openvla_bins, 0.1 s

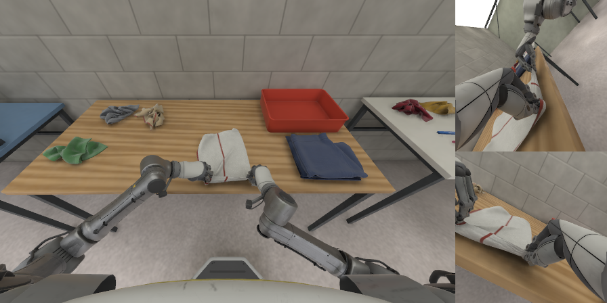R 102 117 673, -19 28 94, -1 -96 28, 0, tips 18 47 134, 26 55 136, 9 54 136, -11 51 132. L -91 118 673, 30 37 88, -94 28 20, 0, tips 17 -39 135, 25 -54 136, 9 -55 137, -12 -51 131. Base. Head 0 49. Camera 622, 0 -66 -76

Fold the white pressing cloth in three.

128 128 127 129 128 128 0 128 128 128 128 128 128 128 128 128 128 128 128 128 128 127 128 128 128 0 128 128 128 128 128 128 128 128 128 128 128 128 112 128 128 128 128
